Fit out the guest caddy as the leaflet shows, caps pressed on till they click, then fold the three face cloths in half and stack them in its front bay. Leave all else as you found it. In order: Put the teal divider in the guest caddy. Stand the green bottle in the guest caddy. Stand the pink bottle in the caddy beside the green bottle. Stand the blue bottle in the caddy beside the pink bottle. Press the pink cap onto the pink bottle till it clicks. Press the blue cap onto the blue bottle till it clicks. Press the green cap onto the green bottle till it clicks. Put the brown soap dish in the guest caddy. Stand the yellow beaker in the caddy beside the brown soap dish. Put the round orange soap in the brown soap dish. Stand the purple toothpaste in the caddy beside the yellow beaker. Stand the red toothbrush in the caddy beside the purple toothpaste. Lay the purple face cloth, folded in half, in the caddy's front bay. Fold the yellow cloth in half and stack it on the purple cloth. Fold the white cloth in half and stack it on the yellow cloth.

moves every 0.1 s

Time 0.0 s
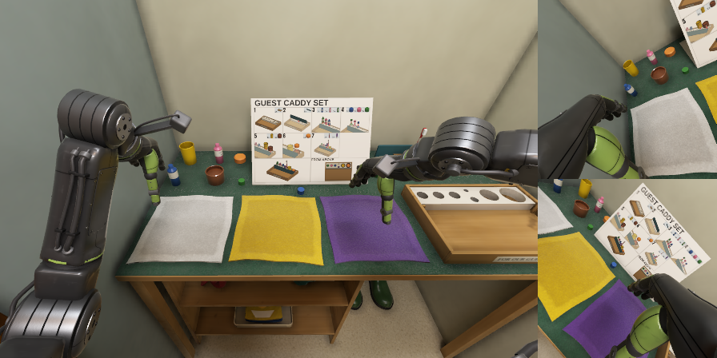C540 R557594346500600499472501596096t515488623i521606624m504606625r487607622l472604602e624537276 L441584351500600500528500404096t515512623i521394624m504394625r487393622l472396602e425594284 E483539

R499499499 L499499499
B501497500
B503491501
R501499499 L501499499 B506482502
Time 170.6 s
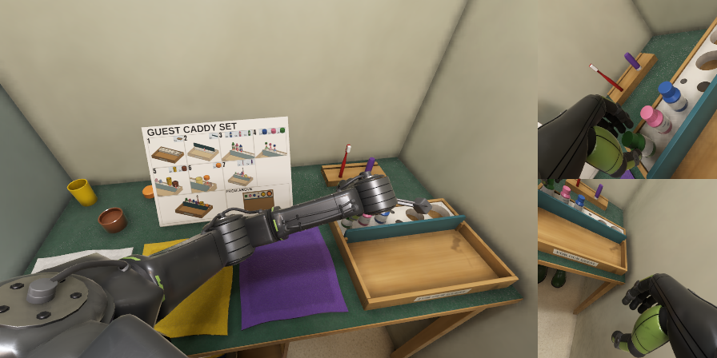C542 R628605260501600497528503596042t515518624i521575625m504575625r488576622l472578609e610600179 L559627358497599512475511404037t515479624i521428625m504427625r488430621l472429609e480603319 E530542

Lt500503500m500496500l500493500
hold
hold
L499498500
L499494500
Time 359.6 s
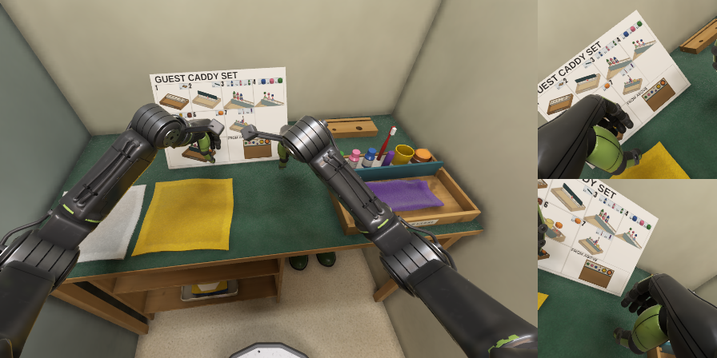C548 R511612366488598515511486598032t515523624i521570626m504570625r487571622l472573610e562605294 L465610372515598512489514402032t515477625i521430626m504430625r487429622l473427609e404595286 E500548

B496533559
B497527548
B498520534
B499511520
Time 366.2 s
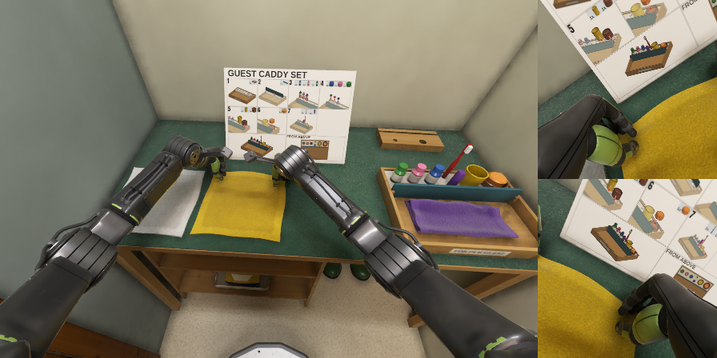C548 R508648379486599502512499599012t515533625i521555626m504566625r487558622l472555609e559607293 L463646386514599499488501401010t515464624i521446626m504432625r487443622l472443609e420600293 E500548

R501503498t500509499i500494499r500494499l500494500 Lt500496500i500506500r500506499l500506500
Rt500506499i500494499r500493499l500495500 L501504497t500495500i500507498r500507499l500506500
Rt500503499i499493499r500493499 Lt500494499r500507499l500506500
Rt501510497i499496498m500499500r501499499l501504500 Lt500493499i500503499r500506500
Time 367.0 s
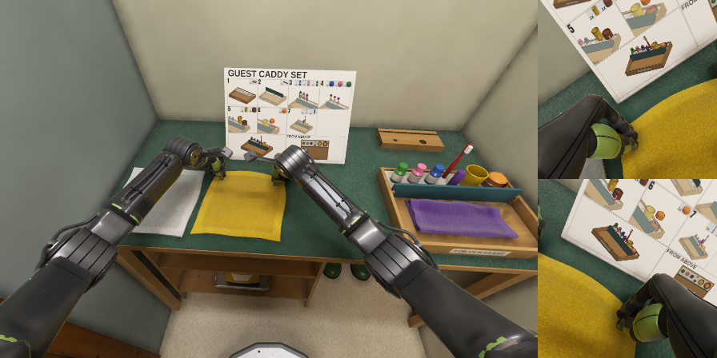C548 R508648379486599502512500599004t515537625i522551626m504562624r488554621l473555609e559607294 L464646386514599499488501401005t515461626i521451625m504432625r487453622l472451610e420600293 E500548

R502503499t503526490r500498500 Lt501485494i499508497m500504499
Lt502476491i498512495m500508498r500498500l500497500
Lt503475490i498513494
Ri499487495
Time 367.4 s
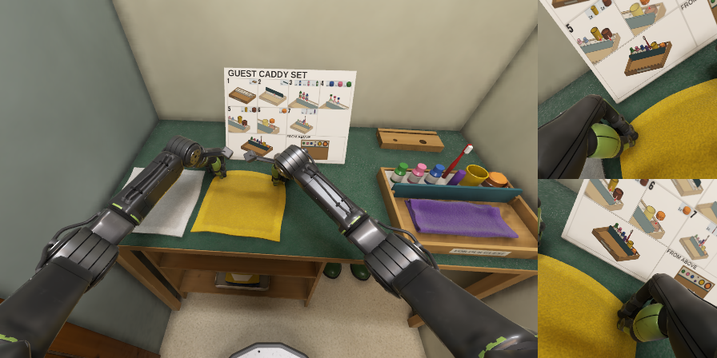C548 R508648379486599502512500599003t514537625i521551626m504560624r488552621l473554609e559606294 L464647386514599499488500401000t513455624i522451625m504436624r487450622l472447610e421600293 E500548

Rm500499500
L500503498t504488495i496508497
Rt503526490r500498500l500499500 Li496506497
Rm501499500
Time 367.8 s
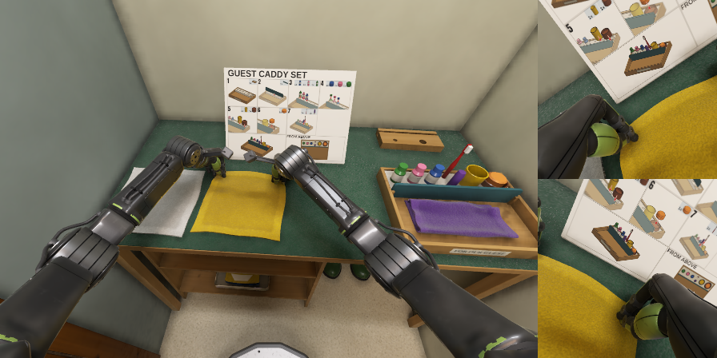C548 R508648379486599502512500599000t512545623i522547625m504560624r488552622l473553609e559607293 L464647386514599499488501401000t510447621i521455624m504437624r487450622l472448610e421600293 E500548

R502503499 Li498510496
Rt505519493
L500504498
Rm500498499
Rt505519492i498490496
Rr500498500l499499500
hold
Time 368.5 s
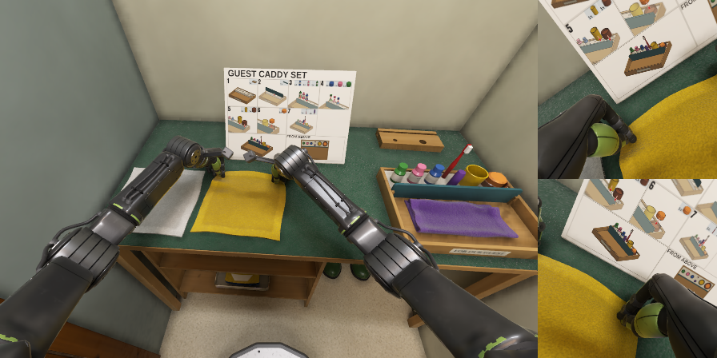C548 R508648379486599502512500599000t511545624i521548625m504560624r487551622l472552609e559606294 L464647386514599499488501401000t508447621i518455624m503437624r487451621l472448610e421600294 E500548

hold
Rt506519492r500497499
R503503499 L500503497
R503501498 L499501497
R503498498r501497499 L499498497
R503495498 L499496497
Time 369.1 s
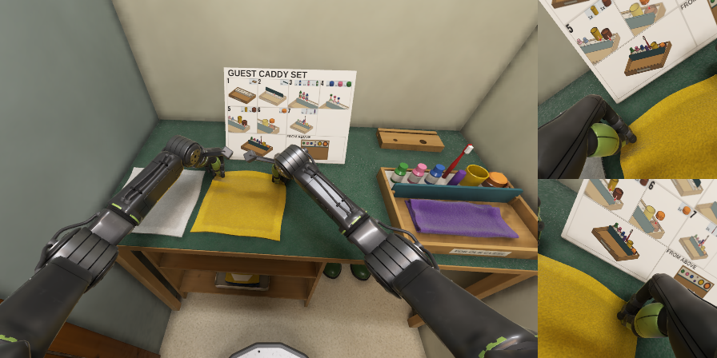C548 R508648379486599502512500599000t511546624i520548625m504560624r487550622l472552609e559606293 L464646385514599499488500401000t508447621i518455624m503437624r487450622l472448610e420600293 E500548

R503493498 L500493498
R502491498 L500491498t509488495
R501490498 L500489498
R501491498m500497499 L500491498499500500500
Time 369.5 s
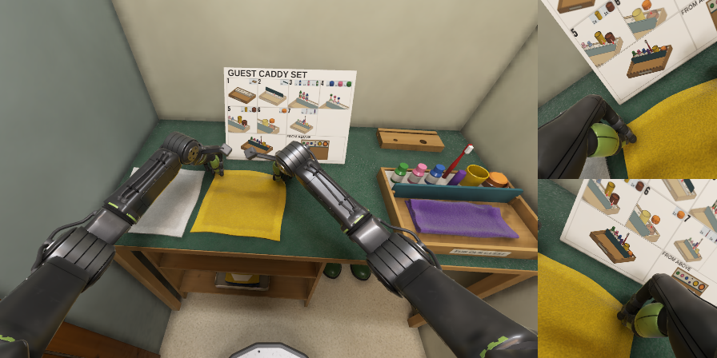C548 R508645378486599501512500599000t510547623i520548625m504560624r488548621l472552609e560606293 L463644385514599498488500401000t508447621i518455624m503437624r487450622l472448610e419600293 E500548

R501493499 L501492499
L501495499t509489495i502506497r500499500l500499500
R500497499 Lt508493497i502504498m501502500
Lt507502501i502499499m501499500
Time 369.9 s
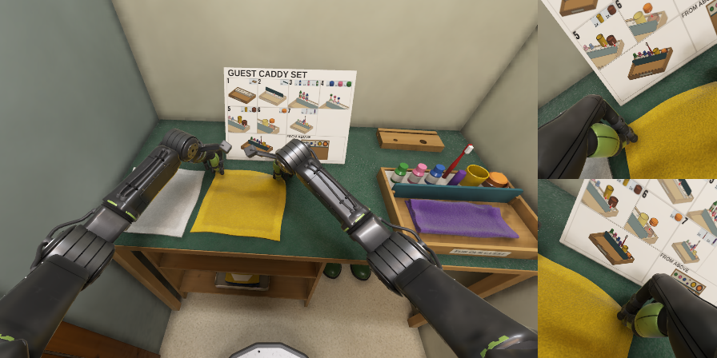C548 R508643378486599501512500599000t510547623i520548625m504560624r488548621l472552609e560606293 L463642384514599497488499401000t510448621i520455624m504437624r487449622l472447609e419599293 E500548

Lt505505503i501497500m500498501
Li501496499
Lt504503502
Rt506517493 Lt504503502i501496499
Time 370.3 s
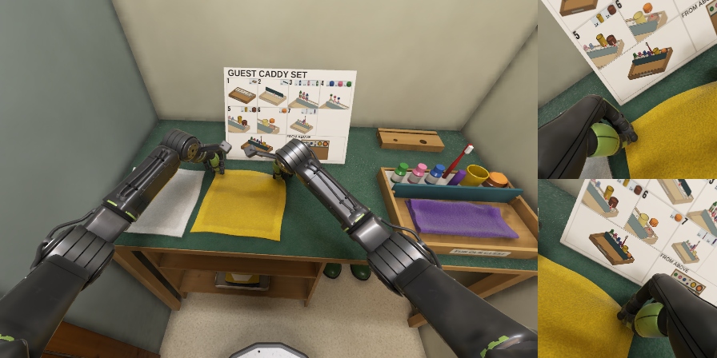C548 R508643378486599501512500599000t510547623i520548625m504561624r488548621l472552609e560606293 L463642384514599497488499401000t510450623i521454622m504435625r487449622l472447610e419599293 E500548

R501500498500500499500t506506497i500499499m500502500r499507501l499507501 L500499499501500501500t503511503i502490502m500497500r500493501l499494501
R501500497500500498500t505485502i501516502m500510501r499521502l499518501 L500499498t502525504i503479504m500491500r500483501l499485501
R500500497500501498500t504472502i501525502m500514501r500526502l499524500 L501500497501500502500t502529503i502473502m500488500r500480500l500479500
R500501497501501498500t504473502i501526500m500514501r501518500l501518500 L501500497502500503500t502526500i501479500r500479499
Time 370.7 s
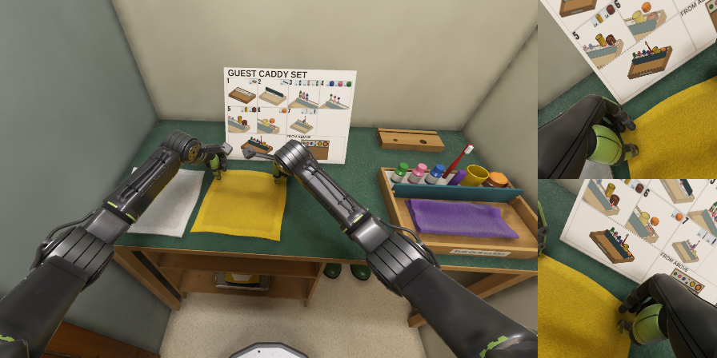C548 R508644377489599502513500599023t514530625i521565627m504571625r487569623l471571610e560606293 L463642384512599499488500401030t512473626i524431625m504426625r487432622l471430610e419599293 E500548

R500501497501500497500t501480500i500518499l501509499 L500500497502500503500i499487499r500488499l500487499
R501501497500500497500r500506499l501506499 L500500497501500503500i498494500r500493499l501493499
R500500497500500498500 L501500497501500502500t501503499
R501500497500500498500 L501500498501500502500
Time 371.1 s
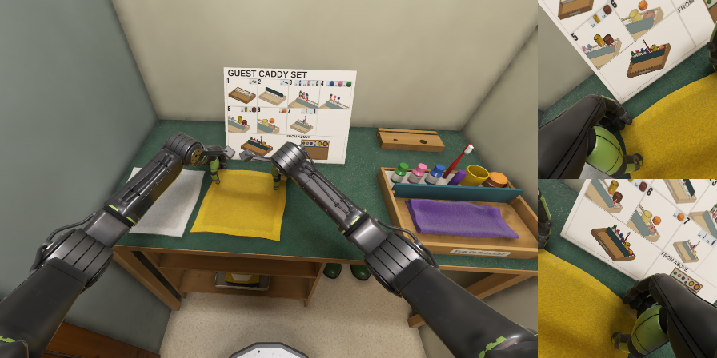C548 R508645376492600502513499599045t515517624i521577626m504577625r488577622l472579609e559606293 L463643383508600501488502401046t514484625i522423625m504423625r487422621l472421609e419600292 E500548

Lt501500500
Lt501500500i499500501
hold
R500499499
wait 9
R502499499
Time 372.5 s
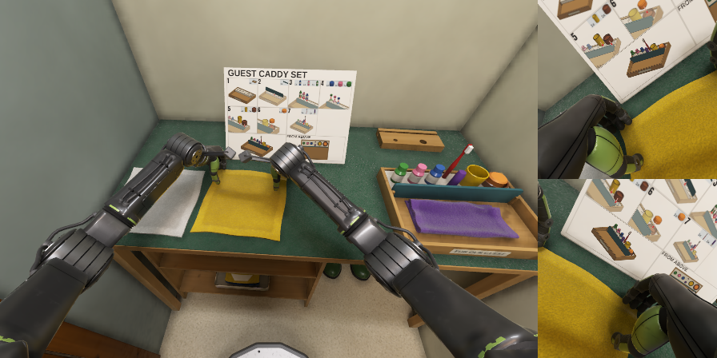C548 R509645376493600502513499599046t515516624i521577626m504577625r488578622l472580609e559606293 L463643383507600501488502401046t515484625i521422626m504423625r487422621l473420609e419600292 E500548

hold
hold
hold
R501500499501500500500 L501501499
R502504499 L501504500501500500500
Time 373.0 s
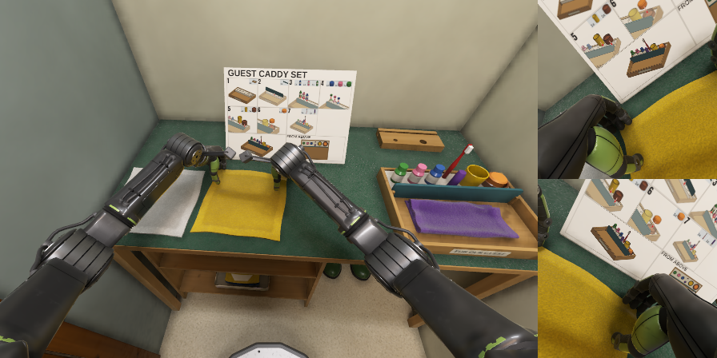C548 R509645376493600502513498599046t515516624i521577626m504577625r488578622l472580609e559606293 L463643383507600501488502401046t515484625i521422626m504423625r487422621l473420609e419600292 E500548

R502508499501500500500 L502507501
R503509500502499500500 L502508501501499500500
R502507500 L502507501
R502504499 L502504500501500500500
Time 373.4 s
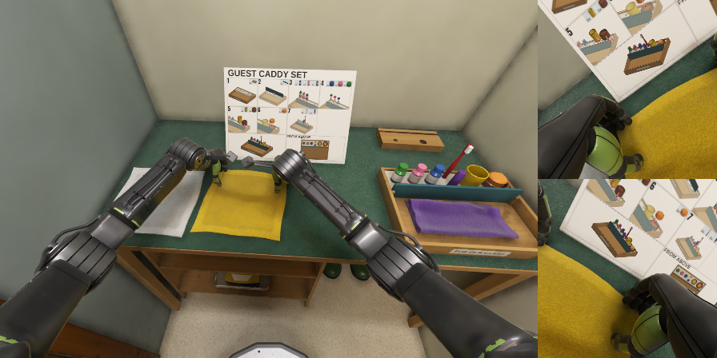C548 R509648377493600504512496599046t515516624i521577626m504577625r488578622l472580609e560608292 L464646384508600502489503401047t514485625i521423626m504423625r487422621l473420609e420601292 E500548

R501504499 L501504499t501499500
L501503499
Lt501498500m501499501
Rt499501500
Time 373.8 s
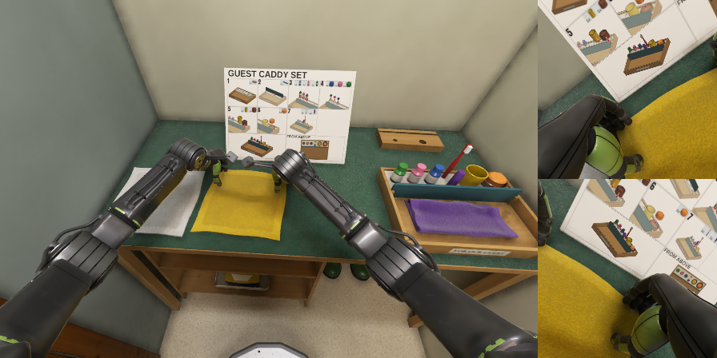C548 R509648377493600504511497599046t515516624i521577626m504577625r488578622l472580609e560608293 L464647385507600503488503401047t514485624i521423626m504423625r487422621l473420609e420601293 E500548

Lt502498500
R501503499m500501500 Lm500498500
hold
Lt502497500
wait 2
Rt500505500i500494500m500495500r500495500l500495500 Lt501494500i500505500m500504500r500505500l500505500
hold
Ri500494500m500495500r500495500l500495500 Li500506500m500505500l500505500
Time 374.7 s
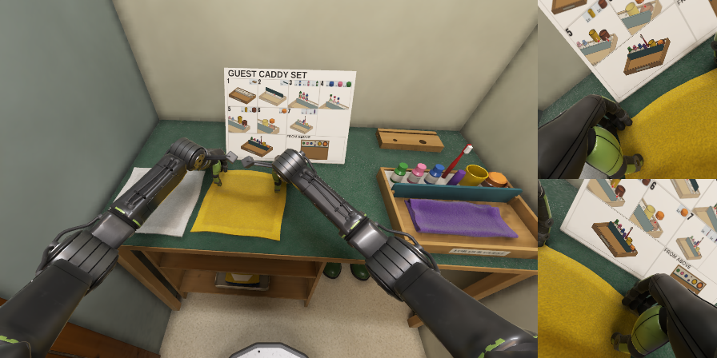C548 R509648377493600504512497599042t515516624i521573626m504574625r488574622l472576609e560607293 L464647385507600502488503401044t514484625i521426626m504425625r487425621l472424609e420601293 E500548

Rt500505500i500494500m500495500r500495500l500495500 L501502499t501499500i500506500m500505500r500505500l500505500
Ri500494500m500495500r500495500l500495500 Li500506500m500505500l500505500
R502502499t500501500i500494500m500495500r500495500l500495500 Li500506500m500505500r500504500l500505500
Ri500493500m500495500r500495500l500495500 Li500506500m500505500r500504500l500505500
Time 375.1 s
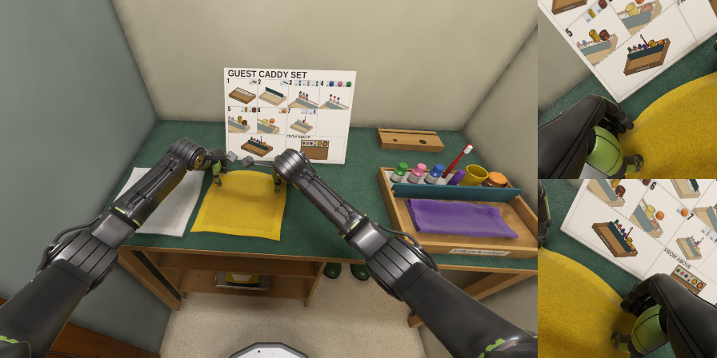C548 R509648377493600504511497599036t515516625i521566626m504569625r488568622l472571609e560607293 L464646385507600502488503401039t514485625i521432626m504430625r487430621l472430609e420601293 E500548

R501503499i500493500m500495500r500495500l500495500 Li500506500m500505500r500504500l500505500
Ri500493500m500495500r500494500l500495500 Li500507500m500505500r500504500l500505500
Ri500493499m500495500r500494500l500495500 Li500507500m500505500r500504500l500505500
Ri500492499m500495500r500494500l500495500 Li500507499m500505500r500504500l500505500
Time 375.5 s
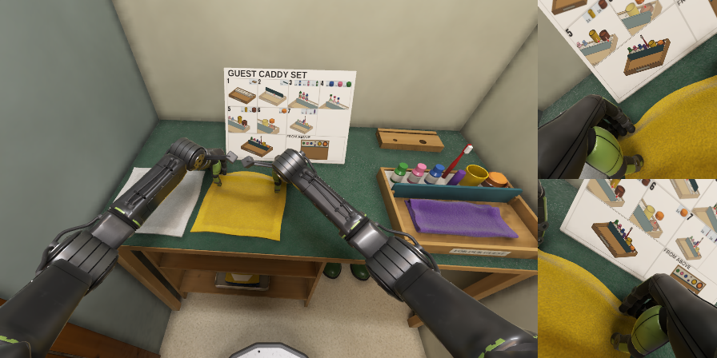C548 R509648377493600504511496599031t515516624i521559626m504564625r488562622l472564609e560608293 L464646385507600503488503401033t514485625i521439626m504436625r487435621l472436609e420601292 E500548

Ri500493500m500495500r500494500l500495500 L501503499i500508499m500505500r500504500l500505500
Ri500495500m500495500r500494500l500495500 Li500507499m500505500r500504500l500505500
Ri500494499m500494500r500494500l500495500 Li500506500m500505500r500504500l500505500
Ri500494499m500494500r500494500l500495500 Li500506500m500505500r500504500l500505500
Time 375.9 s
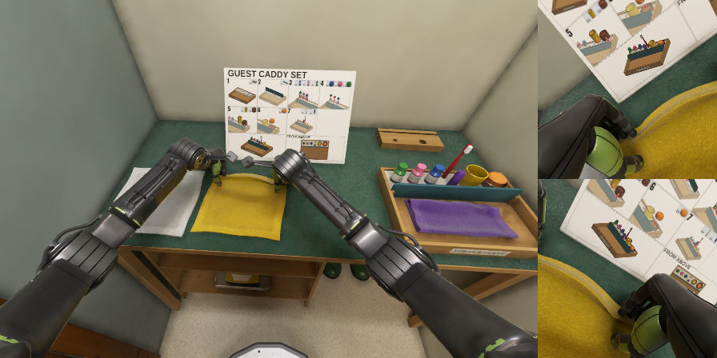C548 R509648377493600505511496599025t515516624i521552626m504559626r488555622l472559609e560608293 L464646385507600503488504401027t514486625i521446626m504441625r487439621l472441609e420601293 E500548

Rm500494500r500494500l500495500 Li500506499m500505500r500504500l500505500
Rm500494499r500494499l500495500 Li500506498m500505500r500505500l501505500
Rm500494499l500494500 Lm500505500r500505500l501505500
Rm500494499 L501502498m500505500r500505500l500504500
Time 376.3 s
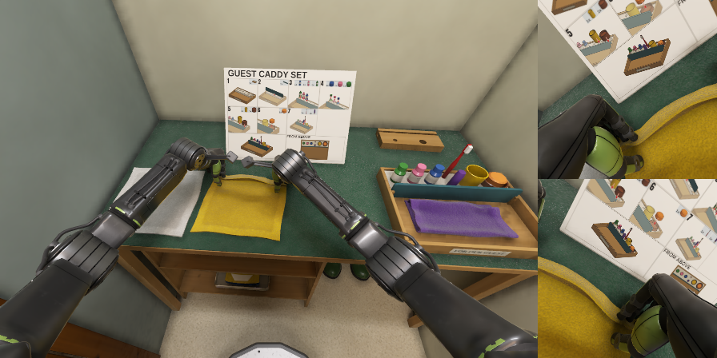C548 R509648377493600505511496599018t515516624i521546624m504551625r488548622l472552609e560608292 L464646385507600503488504401019t514486625i521455624m504447625r487446621l472448609e421601292 E500548

Rt500508500m500499500 Lm500505500r500505500l500503500
Rt500516498i499497499m500499499 Lm500505500r500505500
Rt501524496i499493497m500497498 L501503498t501486499i500499500m500501499r500505500
Rt502527494i499491496m500494497 Lt502478497i500503499m500502498
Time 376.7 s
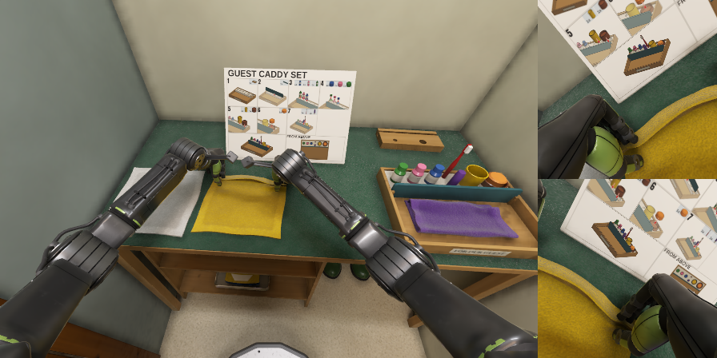C548 R509648377493600504511496599008t515524624i521545624m504549625r488547621l472549609e560608292 L464646385507600503488504401015t514484625i520457623m504452625r487452622l472451609e421601292 E500548

Rt501522494m501494498 Lt503471494i499506497m500504497
Rt501521494m501494498 Lt503474494m500505498
Lt502477494m500506498
Rt501521494i495494497m500495498 L500502499i500507497
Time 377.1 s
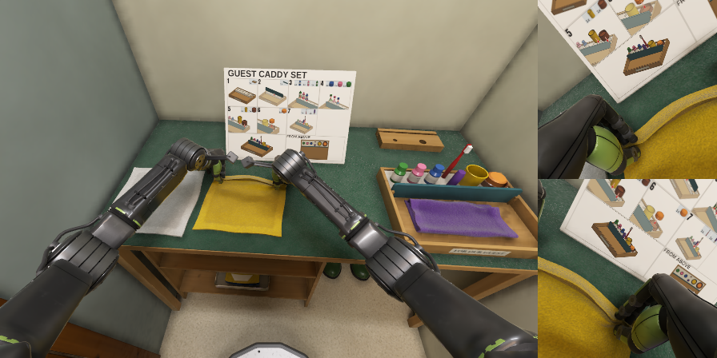C548 R509648377493600505511496599003t516527624i524544623m505546624r488547621l472549609e560608293 L464647385508600503488504401004t515474624i520457623m504452624r487453622l472451609e420601293 E500548

hold
Ri496493496m500495498 Lt502479494m501506498
Rt502521494i499491496 L500503499t501478494
hold
Lt501477493
Rt502522494
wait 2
L500502499
hold
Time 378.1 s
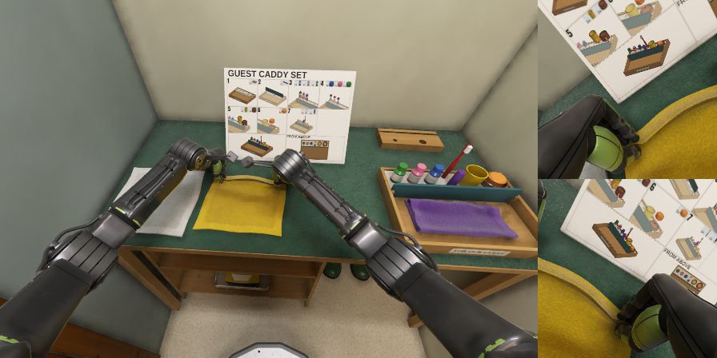C548 R509648377493600505511496599003t515528624i521546624m504546625r488547621l472549609e560608293 L464646385508600503488504401003t516473625i522457623m504454625r487453621l472451609e421601293 E500548

L500503499
hold
R502503499
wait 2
R502500498 L500499498
R502496498500501500500 L500496497
R502493498501501501500 L500492497501500499500
R502489497 L500489497501501498500
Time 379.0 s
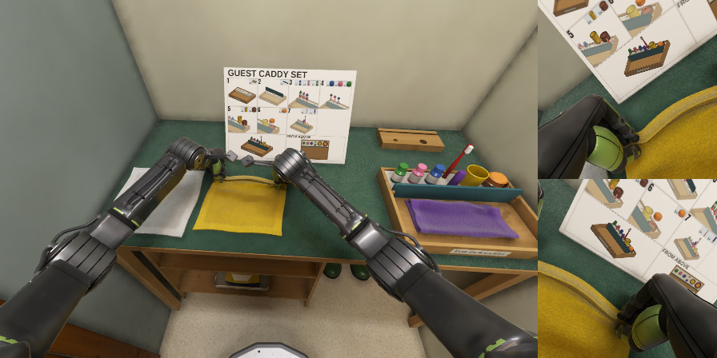C548 R510647376492600505512496599002t515528624i521546624m504546625r488547621l472549609e560608291 L464645384508600503488504401002t516472624i523456623m504454625r487453621l472451609e420601291 E500548

R501487496501500501500 L500487496501501498500
R501487496501500501500 L499486496
R501486495502500501500 L500485495501500499500
R501484494502500501500 L500484495501500498500
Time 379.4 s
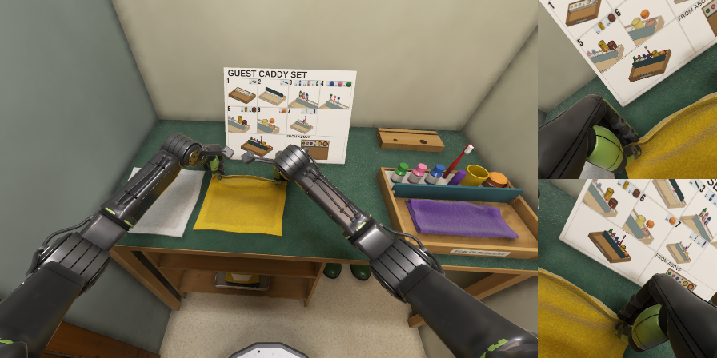C548 R510641375491599507513494599002t515528624i521546624m504546625r488547621l472549609e562608291 L464640383510599504488505401002t516472624i523456623m504454625r487453621l472451609e417601291 E500548

R501482493502500501500 L500482493502500498500
R500481492502500502500 L500480492
R500481492502500502500 L500481492502500499500
R501481492502500501500 L500482493502500498500
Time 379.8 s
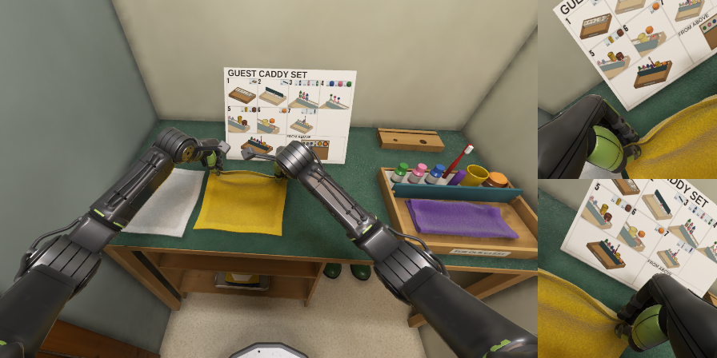C548 R509634372489599510513492599002t515529624i521546624m504546625r488547621l472549609e564609291 L464632380513599507488509401002t516472624i523456623m504454625r487453621l472451609e414601289 E500548

R501484494 L500485493
R500488495501499501500 L500488495501501499500
L500493497
R501498498501500500500 L500497498
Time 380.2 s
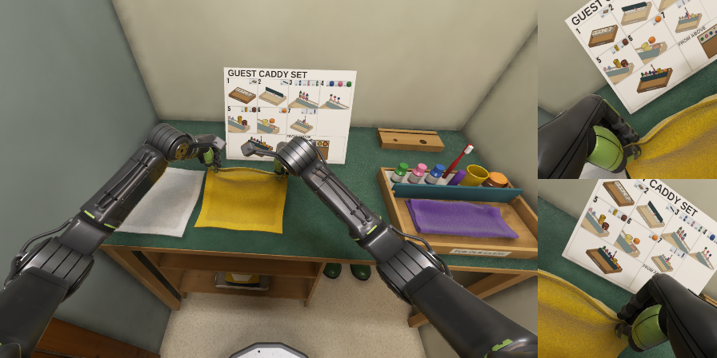C548 R509629371488599511512490599002t515529624i521546624m504546625r488547621l472549609e565608291 L463628379515599508488510401002t516472624i523456623m504454625r487453621l472451609e412600288 E500548

R501499499
hold
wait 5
R501496498 L501496498
R501493496 L501492496501500500500
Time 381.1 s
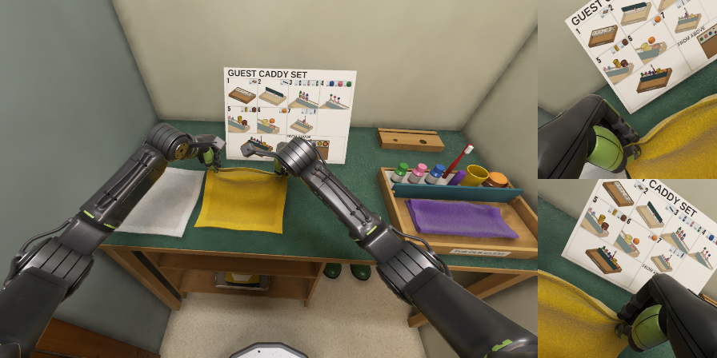C548 R509629371488599512512490599002t515529624i521546624m504546625r488547621l472549609e565609290 L463627378515599508488510401002t516472624i523456623m504454625r487453621l472451609e412600288 E500548

R501487494501499500500 L501485493502499500500
R502482491502499500500 L501481490502499500500
R502478490503499499500e506496503 L502477489502499500500
R502477489503500499500 L502476489502500500500
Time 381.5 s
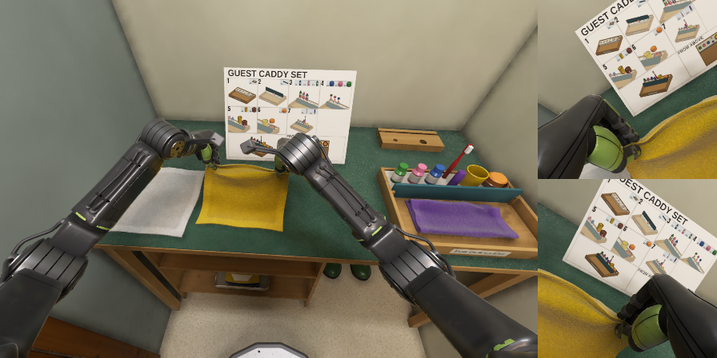C548 R510622368488598514511487598002t515529624i521547624m504546625r488547621l472549609e566608291 L464620375515598511489513401002t516472624i523456623m504454625r487453621l472451609e409599287 E500548

R502477490502500500500 L502475490503500500500
R503477491502499500500e508492506 L502476490503499500500
R503477493503498499500e509490507 L503475490503498500500
R504476494503498499500e507491506 L504475491503498500500
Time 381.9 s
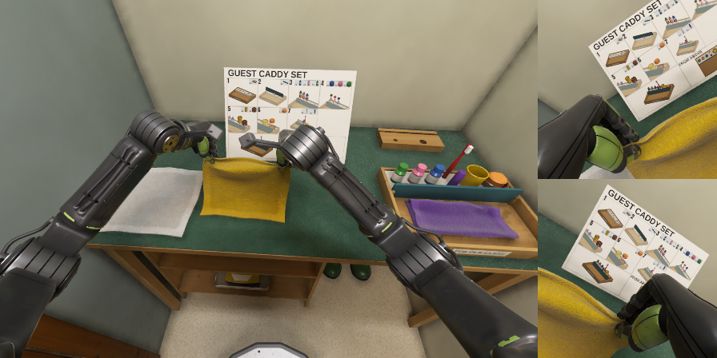C548 R510612365489598518510483598002t515529624i521547624m504546625r488547621l472549609e569605293 L464610371515598516491517402002t516472624i523456623m504454625r487453621l472451609e408598287 E500548

R505476496503497500500 L504474492503498499500
R505475498504496500500 L504474493503497499500
R505476500504496500500 L505474494504496500500
R507476502504496500500 L507475495504496500500
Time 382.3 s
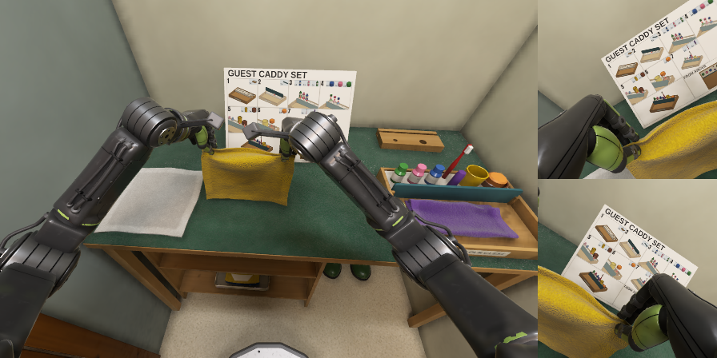C548 R512603364488597523505478597002t515529624i521547624m504546625r488547621l472549609e572602295 L466599369515596522495522403002t516472624i523456624m504454625r487453621l472451609e408596289 E500548

R509477504504496500500 L509476497504496500500
R511478506504495499500 L512477498504496500500
R513482509503494500500 L514481499503494500500
R515485512503493501500 L515485500502492500500
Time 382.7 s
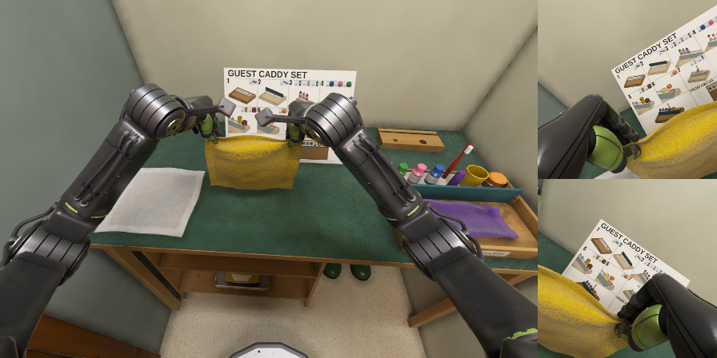C548 R516594368487595527498472596002t516529624i521547624m504546625r488547621l472549609e576598297 L470590369514595528502528404002t516472624i523456624m504454625r487453622l472451609e413594294 E500548

R517490514502492500500 L516489501502492501500e518493514
R518492516502491500500 L518491502502492501500e519493514
R518493517502491500500 L520492503502491501500
R518493518502492501500 L520493504501491500500
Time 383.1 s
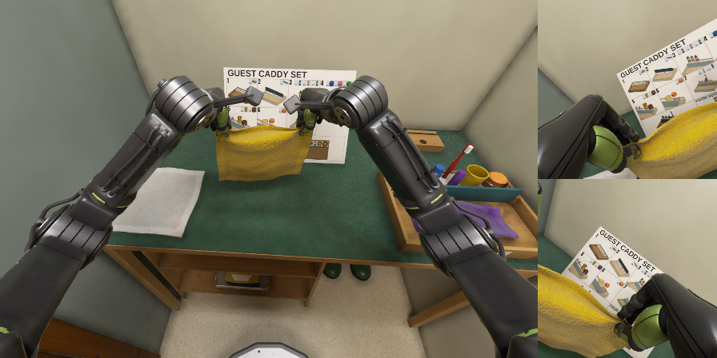C548 R523590375483595527485470594002t516529624i521547625m504546625r488547621l472549609e582595297 L477586370509594532514530406002t516472624i523456624m504454626r487453622l472451609e421591300 E500548

R519493518502492501500 L520493504502492500500
R518493517502491500500 L520493504502492501500
R518493518502492500500 L521493504502492501500
R517493518502492500500 L521493504502491500500
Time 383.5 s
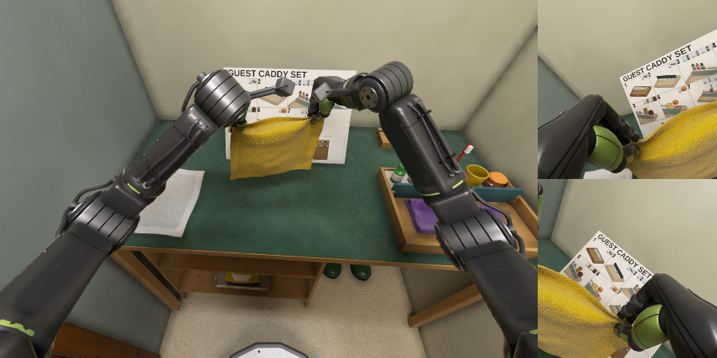C548 R531588383479594527474468591002t517529624i521547625m504546625r488547621l472549609e586591297 L486583372504594535526533409002t515471624i523456624m504453626r487453622l472451609e432588304 E500548

R517493517502492501500 L521494504502491500500
R517492517503492501500 L521493504502492500500
R515493516503492500500 L520494504502492501500
R513493515502493500500 L517494503501493501500
